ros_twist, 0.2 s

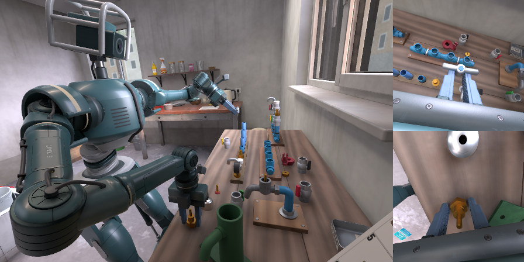R 378 -135 801, 0 -1 -100, 100 -2 0, 37. L 476 265 1063, 71 3 -71, 4 -100 0, 16. Base. Camera 570 -560 1222, -31 91 -28, 95 30 -9

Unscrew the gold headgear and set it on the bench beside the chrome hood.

right_twist: {linear: {x: 0.005, y: -0.002, z: 0.012}, angular: {x: 0.00, y: 0.00, z: 0.00}}
right_gripper: {position: 0.041}
left_twist: {linear: {x: 0.000, y: 0.000, z: 0.000}, angular: {x: 0.00, y: 0.00, z: 0.00}}
left_gripper: {position: 0.000}
cmd_vel: {linear: {x: 0.000, y: 0.000}, angular: {z: 0.00}}
